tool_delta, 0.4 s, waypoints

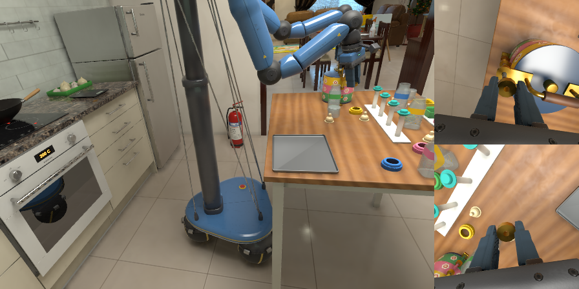R 508 310 975, 19 98 -1, -79 15 -59, 27. L 644 309 1437, 0 100 0, -15 0 -99, 27. Base. Camera 519, -5 48 88, 99 10 0

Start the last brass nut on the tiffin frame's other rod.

R431403506498491445492 L500500500500500500492 B500500500
